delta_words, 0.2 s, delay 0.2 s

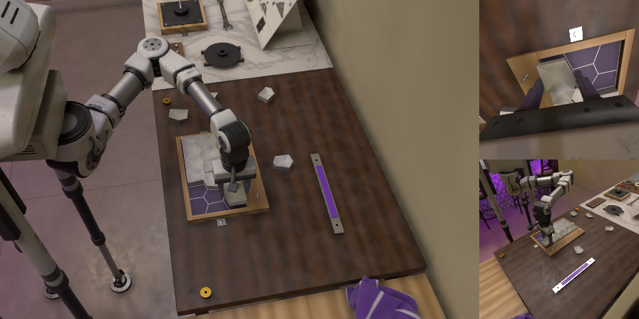R -13 1100 759, -1 100 -1, -98 -1 -20, 60. Base. Camera 1154, 0 78 62, 100 0 0

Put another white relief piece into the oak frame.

R down 19 close 10 B500500500
